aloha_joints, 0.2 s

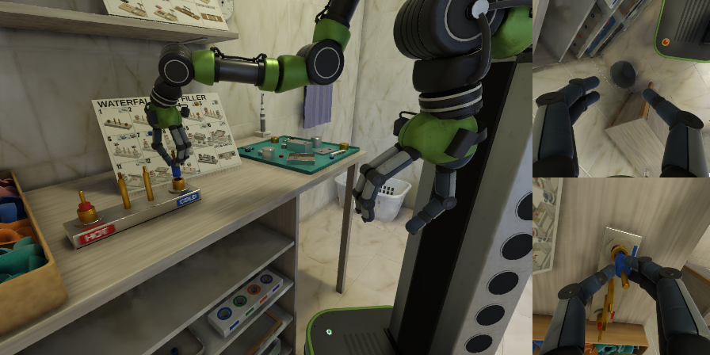R joints -14 17 79 -24 -69 -138, 609 -130 118, -7 1 -100, -90 42 6, 11, tips 0 -15 145, 12 12 146, -12 15 147. L joints 0 -44 136 0 -110 0, 210 220 132, 38 0 -93, -93 0 -38, 60, tips 0 39 145, 12 -38 146, -12 -38 146. Torso joints 768. Base. Camera 393 521 314, -4 -93 -36, -100 5 -2
[-0.003, -0.769, 2.369, 0.003, -1.913, -0.001, 0.47, 0.000, 0.039, 0.145, 0.012, -0.038, 0.146, -0.012, -0.038, 0.146, -0.243, 0.304, 1.385, -0.424, -1.208, -2.415, 0.09, 0.000, -0.015, 0.145, 0.012, 0.012, 0.146, -0.012, 0.015, 0.147, 0.768, 0.000, 0.000, 0.000]

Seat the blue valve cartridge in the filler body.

[0.000, -0.767, 2.370, 0.001, -1.915, -0.004, 0.48, 0.000, 0.039, 0.145, 0.012, -0.039, 0.147, -0.012, -0.039, 0.147, -0.243, 0.303, 1.378, -0.425, -1.198, -2.410, 0.00, 0.000, -0.006, 0.141, 0.012, 0.006, 0.144, -0.012, 0.006, 0.144, 0.768, 0.000, 0.000, 0.000]
